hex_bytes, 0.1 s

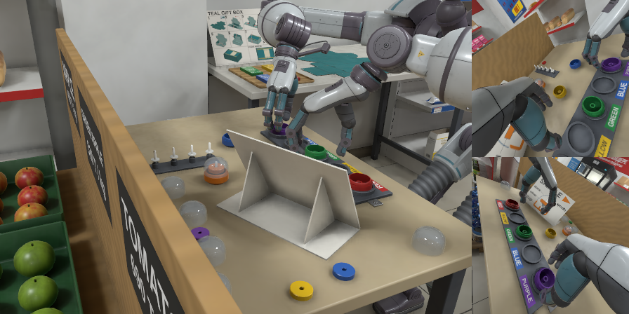R 131 424 1151, 0 100 0, -43 0 -90, 62, tips 21 17 153, 30 100 155, 6 99 155. L 192 392 889, 1 100 1, 99 0 -12, 68, tips 21 -14 153, 30 -101 155, 6 -102 155. Base. Camera 477, 1 43 90, 100 -1 0

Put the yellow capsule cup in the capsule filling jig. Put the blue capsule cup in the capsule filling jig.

7858A57B67FE7FE8676DB7FF81480180080080080080080085B72F80F8047E979C6DC800800800800800800800800800800800800
